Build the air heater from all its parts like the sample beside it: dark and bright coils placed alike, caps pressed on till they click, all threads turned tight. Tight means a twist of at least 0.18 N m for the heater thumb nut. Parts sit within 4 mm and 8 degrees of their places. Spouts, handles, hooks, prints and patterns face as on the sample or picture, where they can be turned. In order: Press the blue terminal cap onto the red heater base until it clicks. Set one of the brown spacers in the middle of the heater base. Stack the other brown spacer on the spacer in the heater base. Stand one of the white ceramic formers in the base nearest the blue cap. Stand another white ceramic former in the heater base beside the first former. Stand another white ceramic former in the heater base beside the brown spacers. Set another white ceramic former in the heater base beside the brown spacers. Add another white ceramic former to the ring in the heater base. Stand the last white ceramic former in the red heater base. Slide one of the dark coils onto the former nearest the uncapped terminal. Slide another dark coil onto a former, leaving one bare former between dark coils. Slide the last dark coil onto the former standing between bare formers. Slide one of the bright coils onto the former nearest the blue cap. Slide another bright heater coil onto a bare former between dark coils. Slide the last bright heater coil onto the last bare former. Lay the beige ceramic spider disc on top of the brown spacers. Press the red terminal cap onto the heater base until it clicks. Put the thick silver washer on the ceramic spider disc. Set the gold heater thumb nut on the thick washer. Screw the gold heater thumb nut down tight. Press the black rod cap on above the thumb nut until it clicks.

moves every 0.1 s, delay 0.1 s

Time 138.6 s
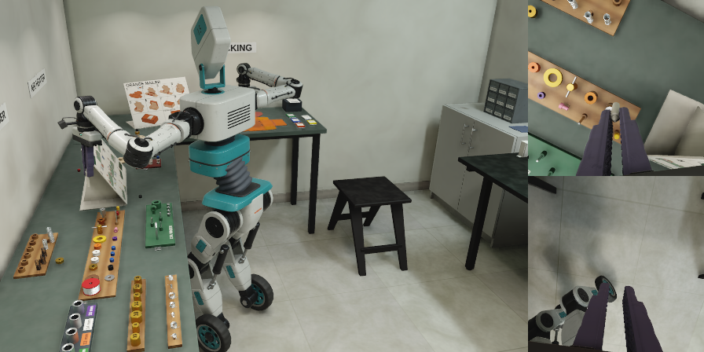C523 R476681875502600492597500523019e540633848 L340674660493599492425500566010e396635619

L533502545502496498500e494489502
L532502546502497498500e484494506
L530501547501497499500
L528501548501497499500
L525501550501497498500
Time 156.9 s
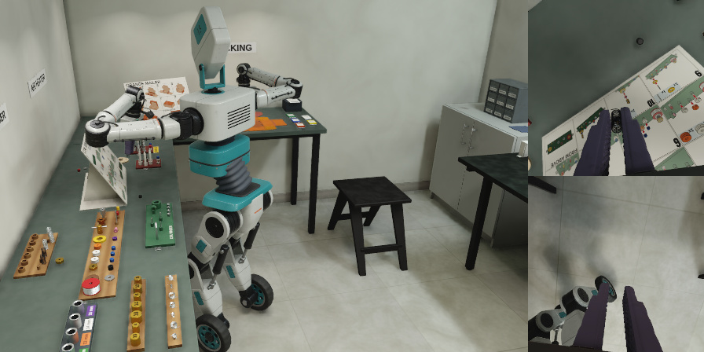C523 R476681875502600492597500523019e540633848 L354679734480598504480500402014e348633662

L504502554501503501500e489482551
L504503553501502501500e493487550
L503503553501502501500e497492551
L503504554501503501500
L503503554
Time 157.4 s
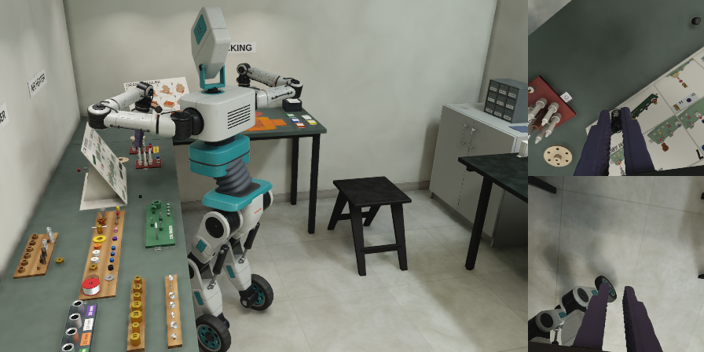C523 R476681875502600492597500523019e540633848 L357681764479598504476499403014e342626693

L504503554502502501500
L504504554502503501500
L503506552501503501500
L503510549501502501500
L502519536
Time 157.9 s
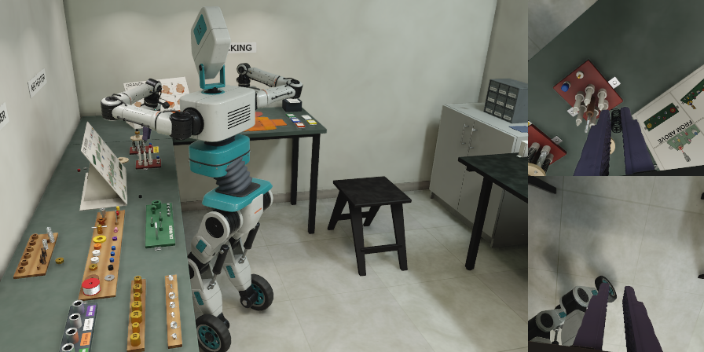C523 R476681875502600492597500523019e540633848 L359683794477597506472499404014e347625720

L500526521501501501500
L499524510
L500516503
L500508500
L500503500
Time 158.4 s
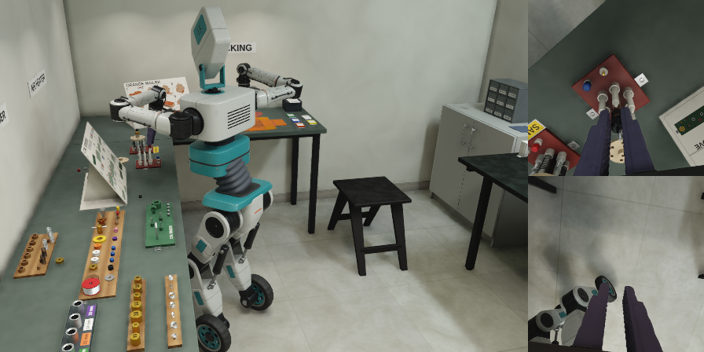C523 R476681875502600492597500523019e540633848 L360694805476597506471499404014e351631730

L500501500
hold
hold
L499504500
L498509500
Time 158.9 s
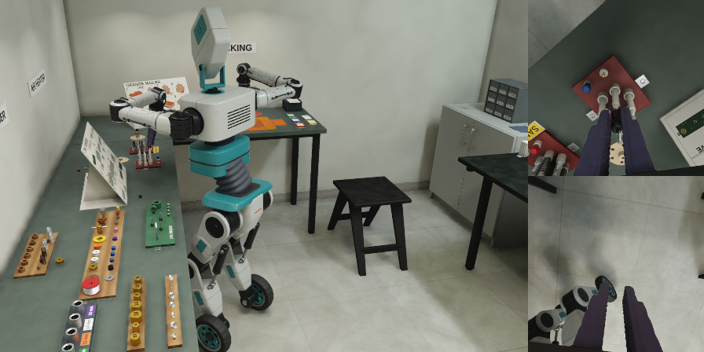C523 R476681875502600492597500523019e540633848 L360695805476597507471500404014e351631729

L499512500
L500512500
L500511500
L500509500
L500512500
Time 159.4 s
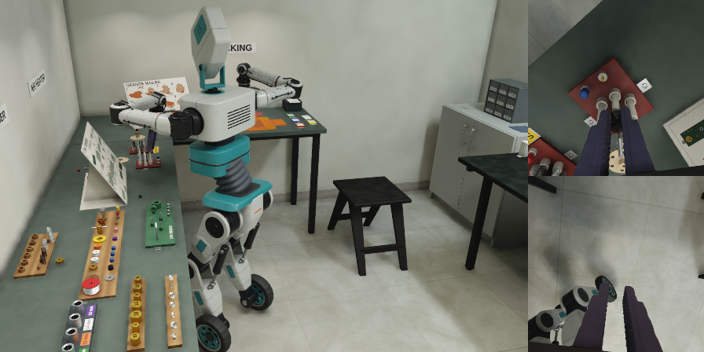C523 R476681875502600492597500523019e540633848 L359702805476597507471500404014e350635729

L500517500
L500520500
L500520500
L500515500
L500509500
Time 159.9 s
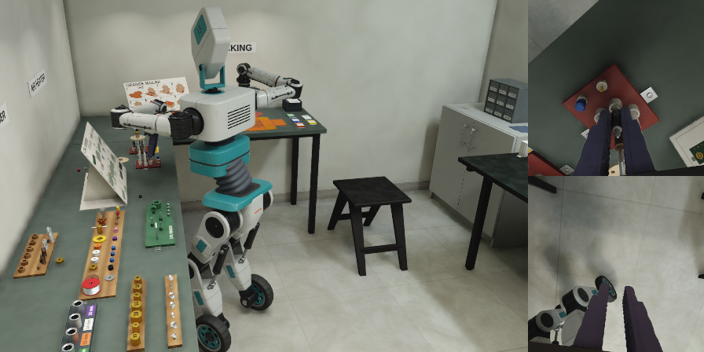C523 R476681875502600492597500523019e540633848 L359711805476597507471499404014e351639729

hold
L500501500
hold
hold
L500500500500500500505
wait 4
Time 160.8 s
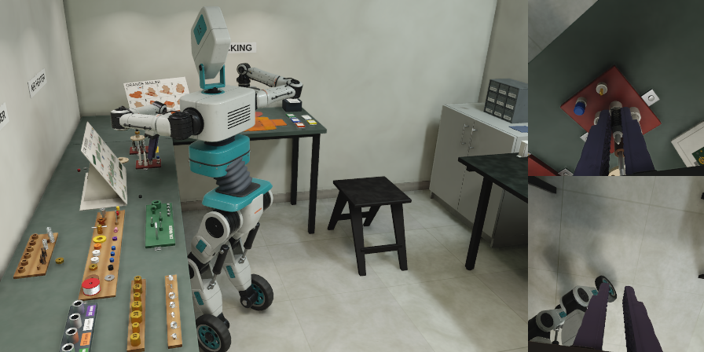C523 R476681875502600492597500523019e540633848 L359713805476597507471500404019e351640729

hold
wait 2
L500494500
L500486500
L500473500
L500463498
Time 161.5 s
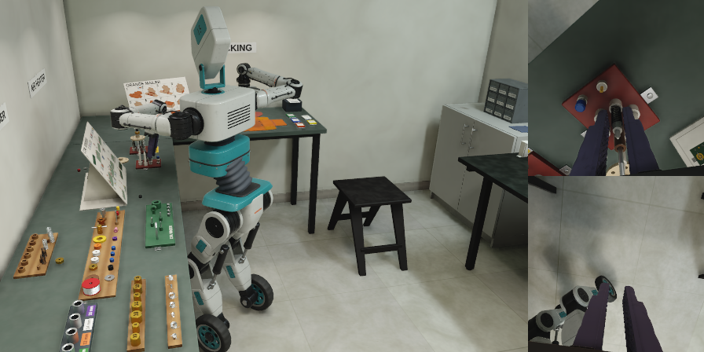C523 R476681875502600492597500523019e540633848 L359710805476597507471500404019e351639729

L500458491
L499460480500500499509
L498470466
L497481455499500499500
L497490450499500498500
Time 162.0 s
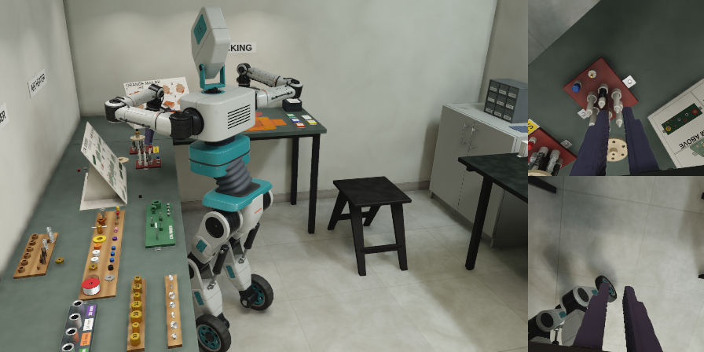C523 R476681875502600492597500523019e540633848 L359689796477597508470500404019e347629721

L497495448
L497496447499499498500e493497452
L497496447498499498500
L497497447
L497497447499500498500
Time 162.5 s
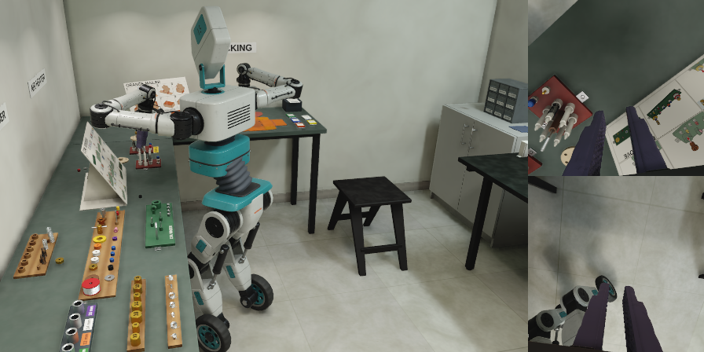C523 R476681875502600492597500523019e540633848 L357685768479598507471501404028e342627694

L497497447499500498500
L497497447
L496497447498499498500
L496497447
L497497447
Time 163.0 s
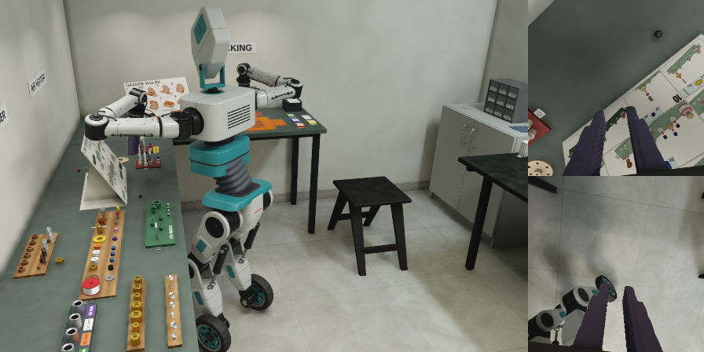C523 R476681875502600492597500523019e540633848 L355683738482598506471501404028e348630663

L497497447499500499500
L496497447499500498500
L495498448
L495498448499500499500
L494498447
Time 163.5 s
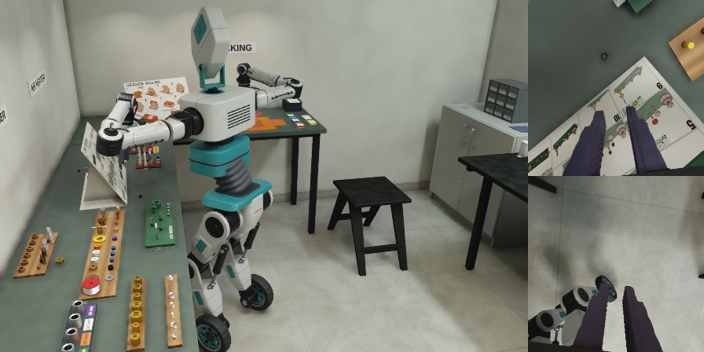C523 R476681875502600492597500523019e540633848 L353681706484599506471501404028e376634628

Re500500501 L493499447e552510472
L492500448499500499500e548511481
L490501449e545510485
L489502448499501500500e541507490
L489502448e536507493
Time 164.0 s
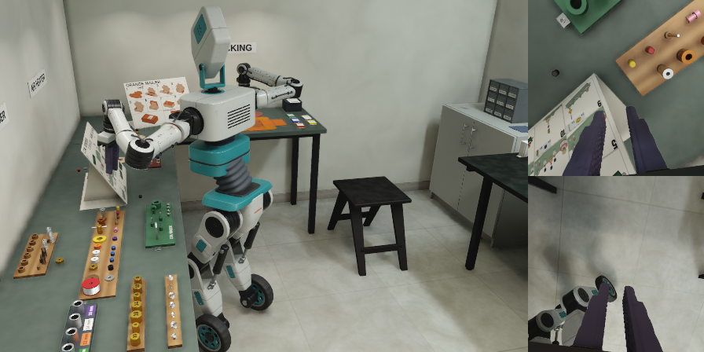C523 R476681875502600492597500523019e540632848 L349681680485599506471501404028e399638618

L488503449e530500496
L487503449e526495497
L486503449499501500500
L486504450
L485504450499501501500
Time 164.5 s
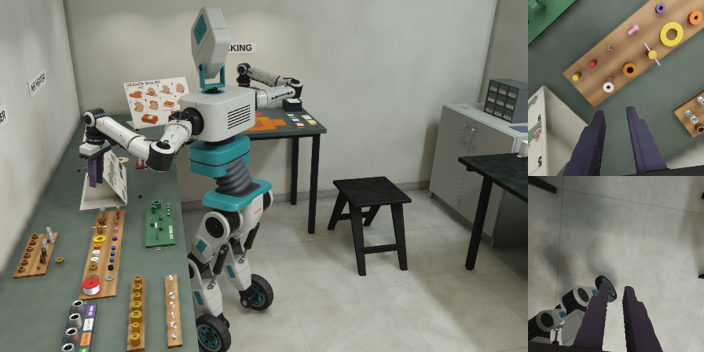C523 R476681875502600492597500523019e540633848 L341683648486599506470501405028e417638615

L485504450e503501500
L485504450499501501500e498502500
L484504450e494499500
L484504451499501500500e489497500
Re500498500 L484504451e485497501
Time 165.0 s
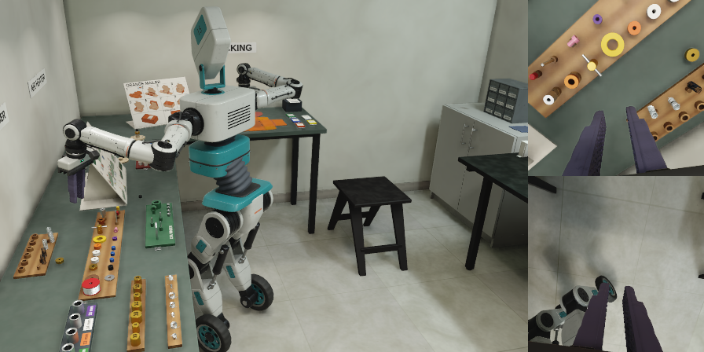C523 R476681875502600492597500523019e540633848 L334685623485599506468501405028e416638615

L483504451499501501500e482499502
Re501498499 L483505450499501501500e479498503
L483506451499501501500
L483508453
L484513456499501500500
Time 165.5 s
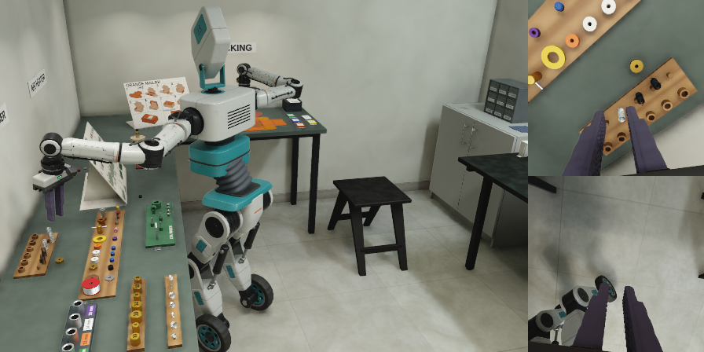C523 R476681875502600492597500523019e540633848 L325688593485599507466501406028e401636617

L488522467
L491529479
L494532488498500501500
L497533495
L499526499
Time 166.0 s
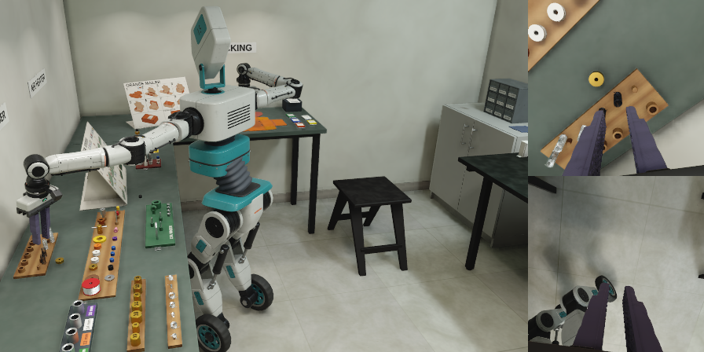C523 R476681875502600492597500523019e540633848 L320701579486599506466501406028e390636621

L499516500
L499507500
L499502500
hold
hold
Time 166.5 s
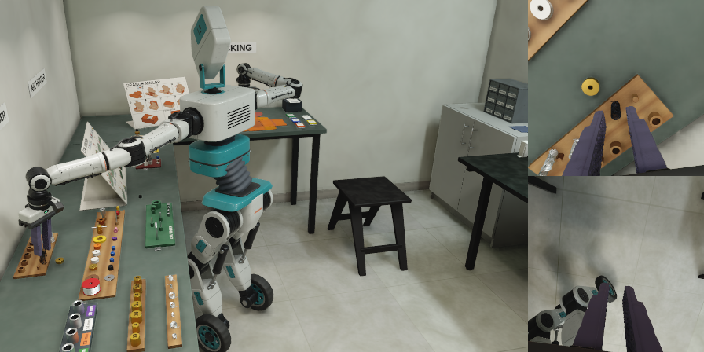C523 R476681875502600492597500523019e540633848 L320709579485599505466500406028e390637621

L500503501
L501507501
L501511500e499506500
L500513499
L499511500
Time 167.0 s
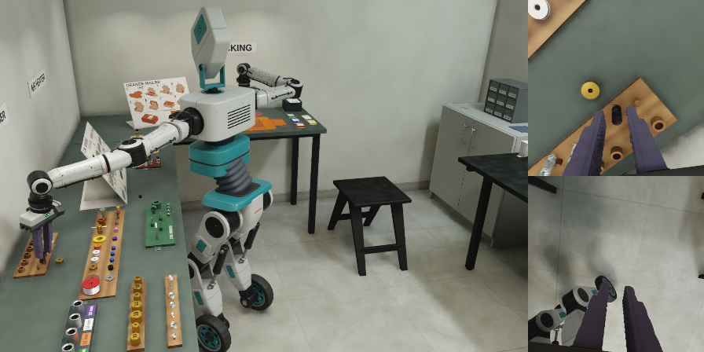C523 R476681875502600492597500523019e540633848 L320713579485599505466500406028e390639621

L500508500
L500505500
L500503500
hold
hold
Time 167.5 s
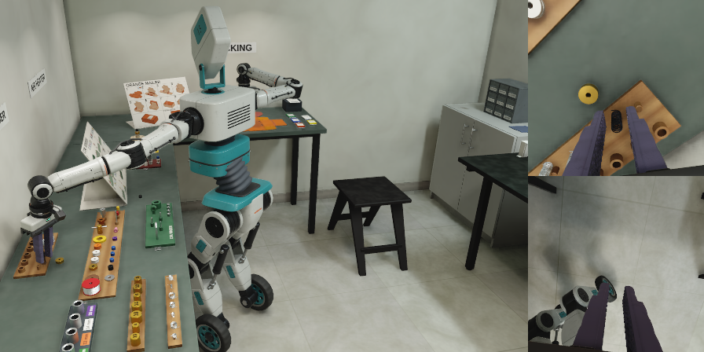C523 R476681875502600492597500523019e540633848 L320716579485599505466500406028e389640621

L500500500500500500484
hold
hold
hold
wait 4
L500493500
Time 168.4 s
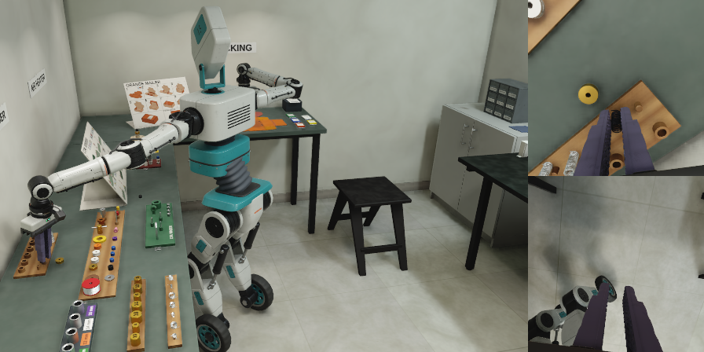C523 R476681875502600492597500523019e540633848 L320716579485599505466500406014e389640621

L500485500
L501473500
L501461500
L501455501500501500500
L501454504
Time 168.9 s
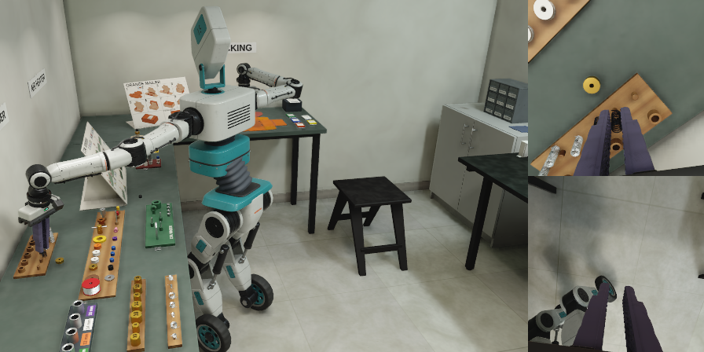C523 R476681875502600492597500523019e540633848 L320704579485599505466500406014e390637621

L505457514500504500500e510496495
L509462526500507500500e520500493
L513475538500510500500e528502490
L516488548500513499500e532503491
L518495553501514499500e532506495
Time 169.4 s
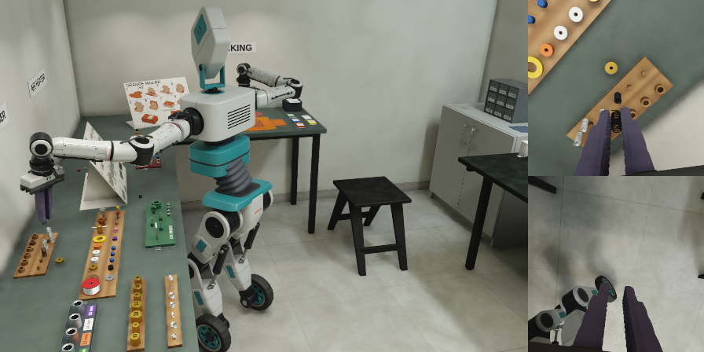C523 R476681875502600492597500523019e540633848 L324683590485599506456499410014e399635618

L519497554501514499500e527508496
L518498553501515500500e523499496
L517498553502515499500e519494498
L517497554502514499500e513497499
L517497555502514499500e509500499
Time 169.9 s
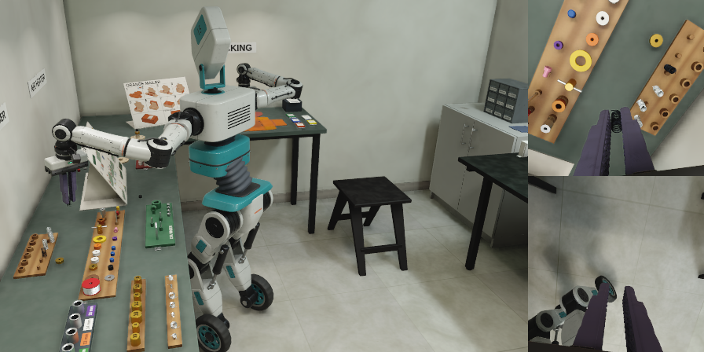C523 R476681875502600492597500523019e540633848 L334680621488599510432499427014e415635615

L516497554502515499500e507496500
L516497554501515499500e503492500
L516498555501514499500
L515498555501514499500
L514498554502514500500
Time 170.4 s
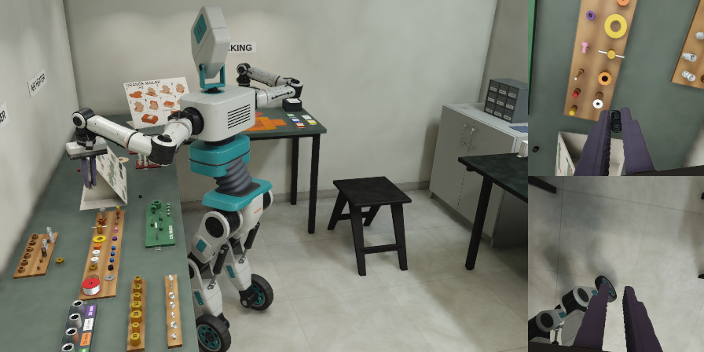C523 R476681875502600492597500523019e540633848 L342679647491599512416499445014e416633615

L513498554502515500500e480503502
L512499555501515499500
L510499555501514499500
L509499554501514499500
L508500554501514500500
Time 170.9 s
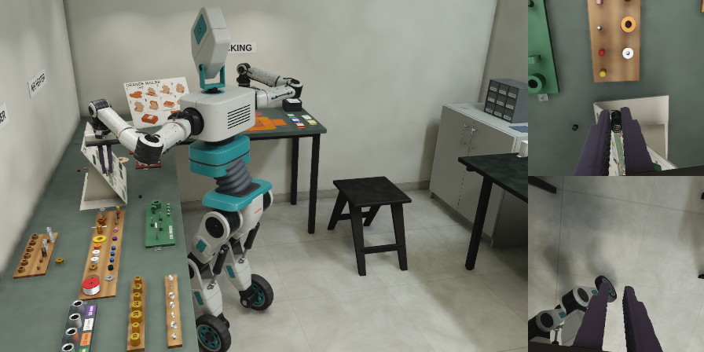C523 R476681875502600492597500523019e540633848 L349678677495599514405499470014e403633617

L505501555501514500500
L503501554501514499500
L502502554501514499500
L500502554501514500500
Re500500499 L498502554501514500500e452501541
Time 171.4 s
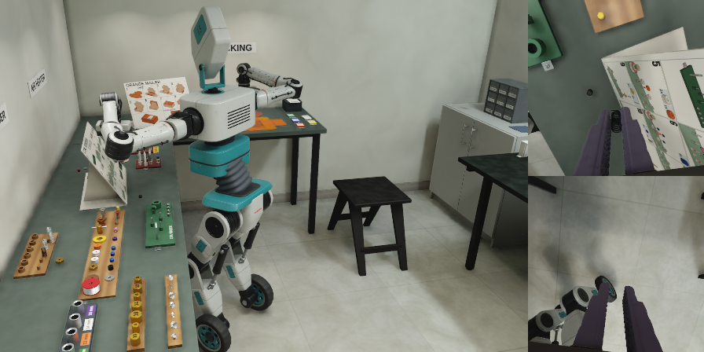C523 R476681875502600492597500523019e540633848 L352678707500599515400500497014e375634629

L497503554501514500500e458499545
L496503554501514501500e462501548
L496503553501514501500e467502550
L496503553501514500500e473501550
L496503553501514500500
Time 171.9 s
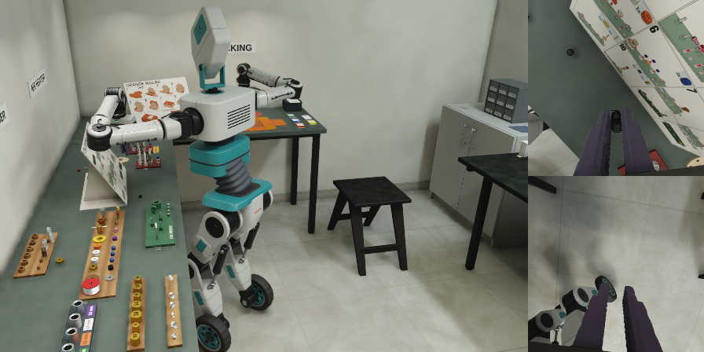C523 R476681875502600492597500523019e540633848 L350680737504599515403500524014e351634655

L496503553501514500500
L496503553501514501500
L495504553501514501500
L494503553501513501500
L494503553501513500500
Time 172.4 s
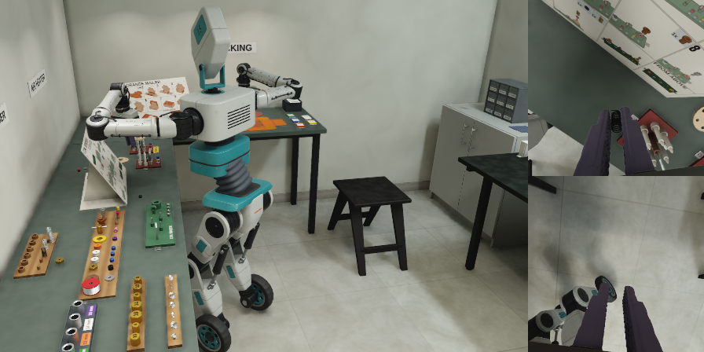C523 R476681875502600492597500523019e540634848 L348682770509599513414501552014e341635692

L494503553501514500500
L495505552501514501500
L495508549501513501500
L495518536501509501500
L496527521501505501500
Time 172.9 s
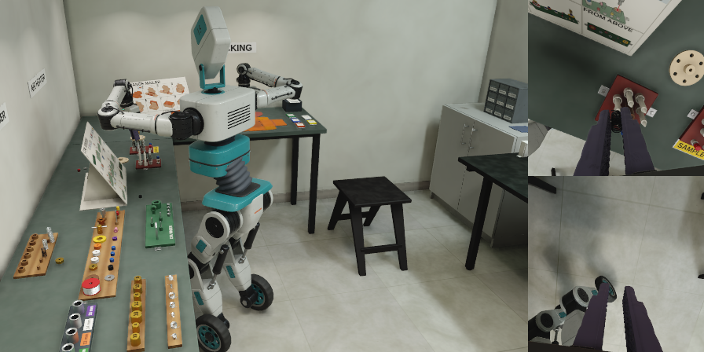C523 R476681875502600492597500523019e540634848 L346684796512599511429501570014e345634716

L497525508
L499516502
L499508501501500500500
L499504500
hold
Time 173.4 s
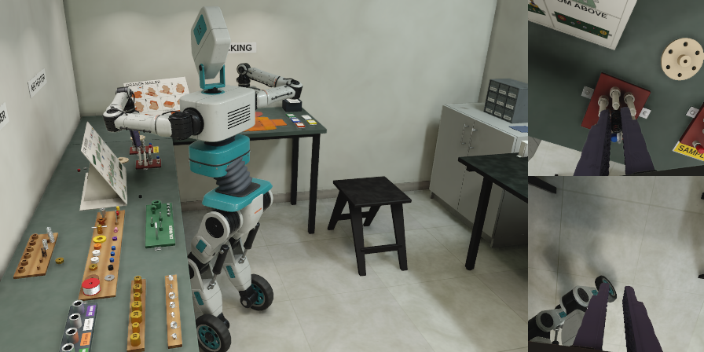C523 R476681875502600492597500523019e540634848 L345695802512599511432500573014e347639721

hold
hold
L501504500
L501509500
L500512499
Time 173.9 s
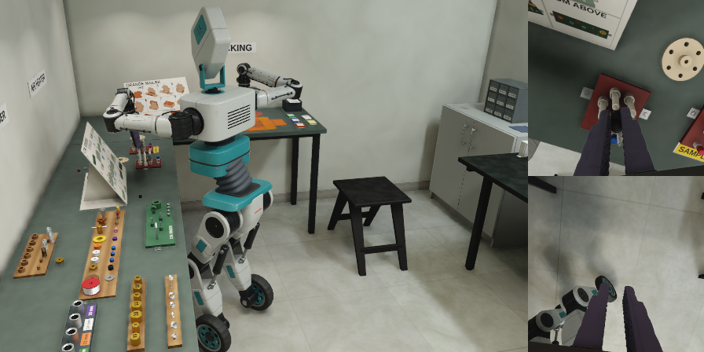C523 R476681875502600492597500523019e540634848 L345696802512599511432500573014e347639720

L500512499
L500510500
L500509500
L500512500
L499517500
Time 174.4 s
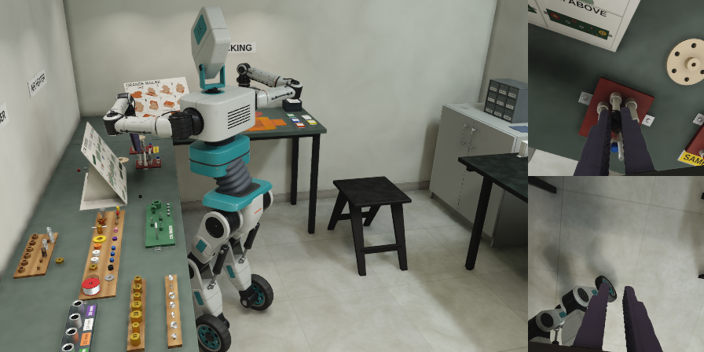C523 R476681875502600492597500523019e540634848 L345703801512599511432500573014e347643720

L499520500
L500520500
L500515500
L500509500
L500504500
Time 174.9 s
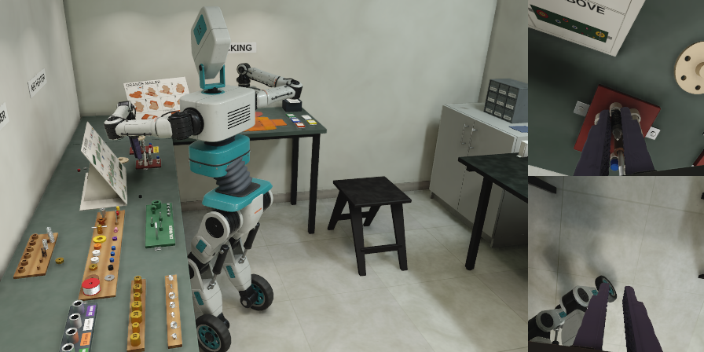C523 R476681875502600492597500523019e540634848 L345712801512599511432500573014e347647720

hold
hold
L500500500500500500505
hold
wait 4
L500493500
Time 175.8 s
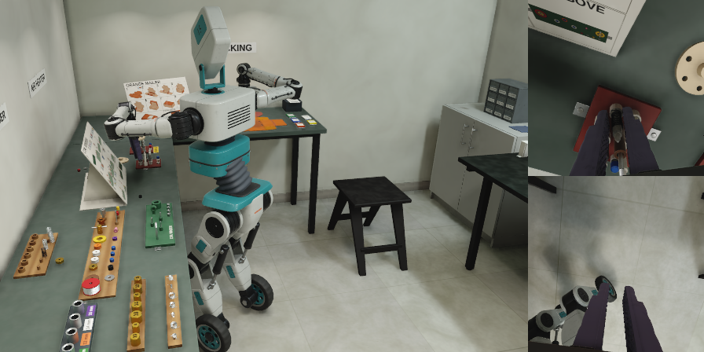C523 R476681875502600492597500523019e540634848 L345713801512599511432500573019e347647720

L500485500
L500473500
L500464498
L501459491
L503460481499500500509
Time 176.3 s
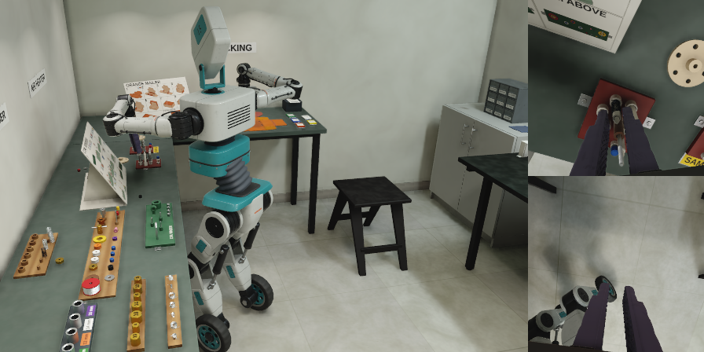C523 R476681875502600492597500523019e540634848 L345701801512599511432500573019e346642719

L504469466499499501500
L505480455499498501500
L506489449
L506494448498499500500
L506495448498498500500
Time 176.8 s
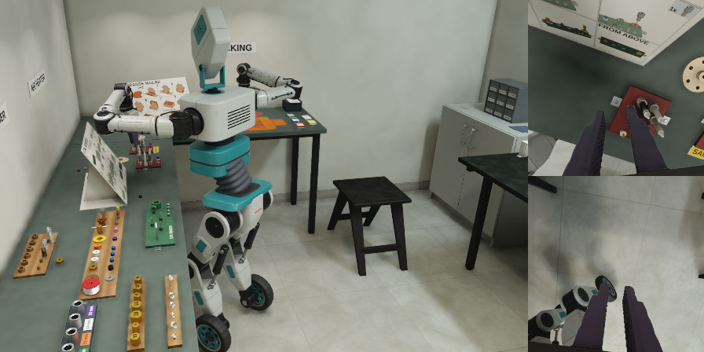C523 R476681875502600492597500523019e540634848 L347686782510599511430499572028e342636701

L506495447498498501500
L506495447
L506495447498499500500e508497452
L506495447497498500500e512496452
L505495447498498500500e516497454
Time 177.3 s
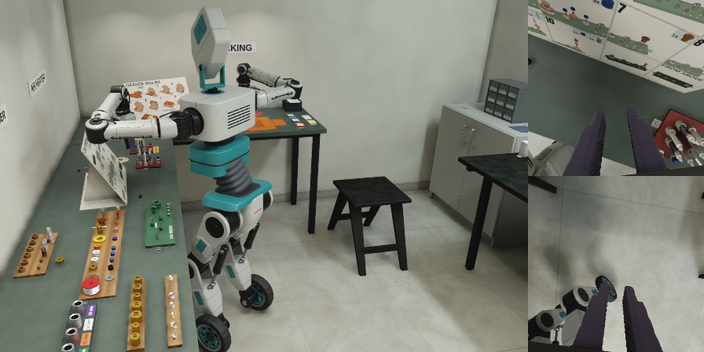C523 R476681875502600492597500523019e540634848 L350683752507599509428499570028e344636674

L505496447498498500500e521497451
L505496447498498500500
L504495448498499500500
L504495448498499501500
L504495447498498501500
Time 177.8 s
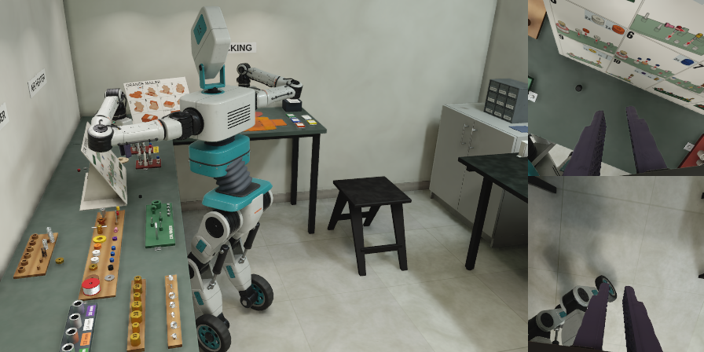C523 R476681875502600492597500523019e540634848 L353680723505600507426499567028e356634647

L503495447498498500500
L501497447498498500500
L498498447498498501500
L496499447498498501500
L494500448498498501500
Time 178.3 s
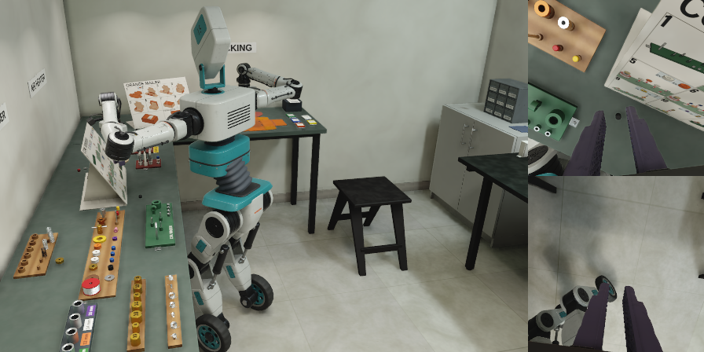C523 R476681875502600492597500523019e540634848 L353678694503600505423499564028e381633625

L491501448498498501500e538502485
L488502448498498501500e535496490
L486503449498499501500e532485493
L484504450497499501500e526480496
L482505450497498502500e520484498
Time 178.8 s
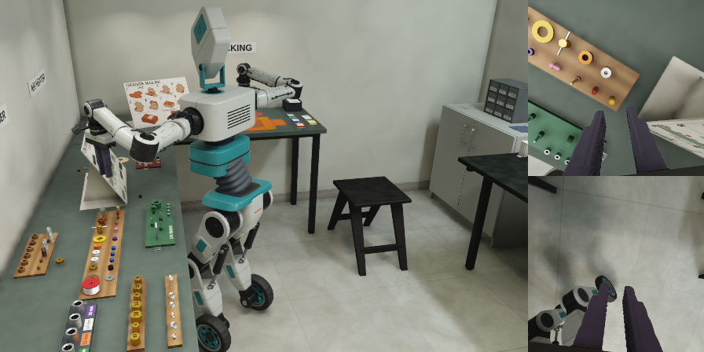C523 R476681875502600492597500523019e540633848 L347679662502600502421500562028e406628617

L481505450498498502500
L481506451498498501500
L480506452498498501500
L479507452498498502500
L478507452498498502500e492502501
